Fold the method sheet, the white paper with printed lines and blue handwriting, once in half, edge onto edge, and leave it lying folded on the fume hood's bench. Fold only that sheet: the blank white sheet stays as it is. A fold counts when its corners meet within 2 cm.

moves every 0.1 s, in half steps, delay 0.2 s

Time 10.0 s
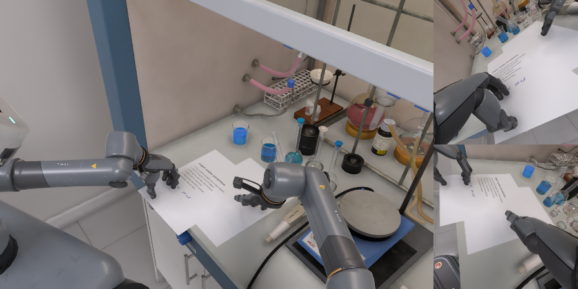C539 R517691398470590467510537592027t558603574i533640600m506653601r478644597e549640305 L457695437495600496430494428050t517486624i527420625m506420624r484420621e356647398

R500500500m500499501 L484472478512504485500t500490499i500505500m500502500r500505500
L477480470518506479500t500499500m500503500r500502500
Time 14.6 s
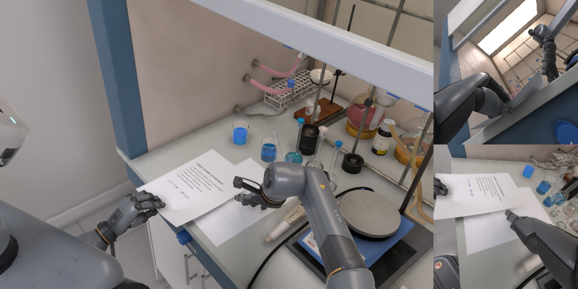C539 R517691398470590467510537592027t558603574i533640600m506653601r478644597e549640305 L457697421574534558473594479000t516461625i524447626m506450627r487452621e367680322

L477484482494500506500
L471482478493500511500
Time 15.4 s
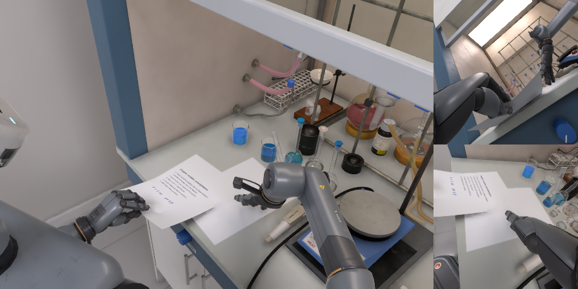C539 R517691398470590467510537592027t558603574i533640600m506654601r478644597e549640305 L447690413567553553459585467000t516461625i524447626m506450626r487452620e353672314

R500470500m500500499 L506476506479500526500
R498480505502496495500m500501499 L512476511477498527500
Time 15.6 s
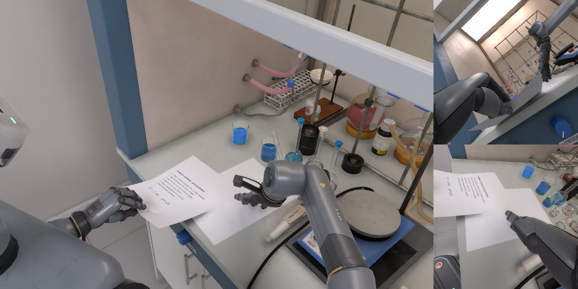C539 R517690398470590467510537592026t558603574i533640600m506652602r478644597e549640305 L446688413563559550454581463000t516461625i524447626m506450626r487452620e348670315

R496496512506492492500 L513476513477498527500
R491508518510486486500 L515478512477498527500
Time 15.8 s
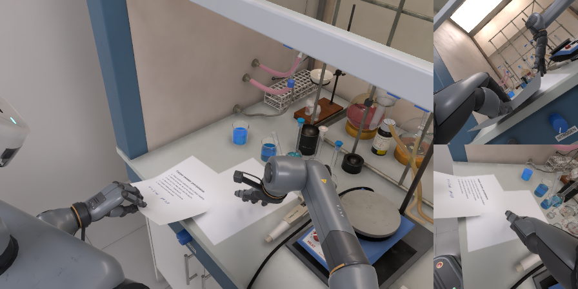C539 R517686398471590467510537592026t558603574i533640600m506652602r478644597e550638305 L446686413555571544445571456000t516461625i524447626m506450626r487452620e343669320

R491514522514482480500 L515478514478498529500
R489516525516480478500 L515478512477498527500
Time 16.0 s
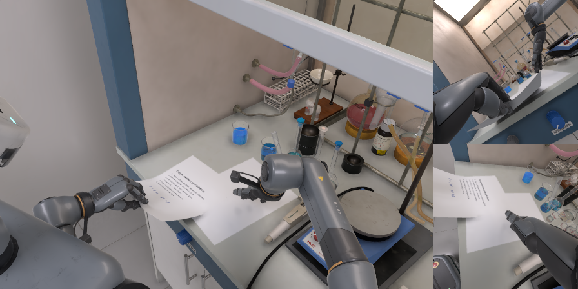C539 R516686399475592468508534594027t558603574i533640600m506653601r478644597e550638306 L448683414548579538439561450000t516461625i524447626m506450626r487452620e339668330

R489516525516480478500i500500499 L512478511479498526500
R488516525516480478500 L511484507484500520500
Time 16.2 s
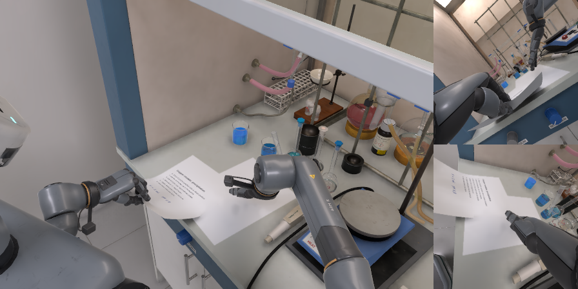C539 R516688402485595472503529596027t558603574i533640600m506653602r478644597e550638307 L449681416539586532434550445000t516461625i524447626m506450626r487452620e337667342

R488516525516480478500i500500499 L506490506488500515500
R489516523516480478500i501504495 L503494503
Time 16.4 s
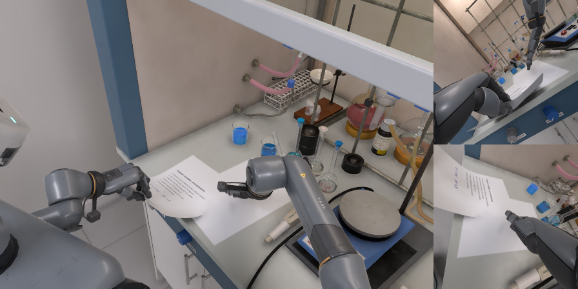C539 R515690405495597477498523597026t558603574i533639601m506653602r478644597e549638309 L450679417531592526430540441000t516461625i524447626m506450626r487452620e338666353

R489516523516480478500 L500496500499500503500
R489512518513482481500
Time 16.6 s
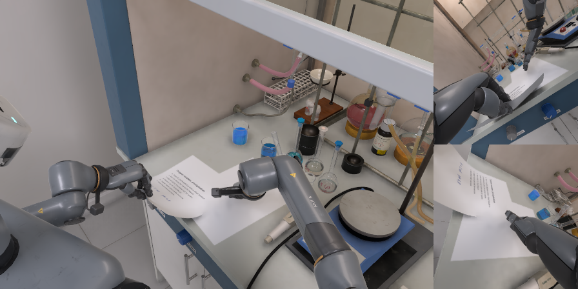C539 R514692408505598482492518598025t558603574i533637603m506653602r478644597e549638311 L451678417527594522428535439000t516461625i524447626m506450626r487452620e339665359

R493508515510488486500
R497506510506494492500
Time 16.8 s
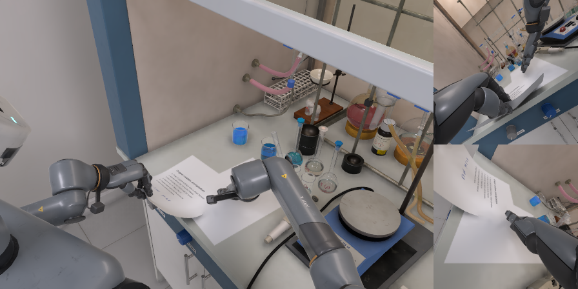C539 R513694411514598489486513598026t558603574i533639601m506653602r478644597e548638312 L451678417526594522428534439000t516461625i524447626m506450626r487452620e340665361

hold
hold
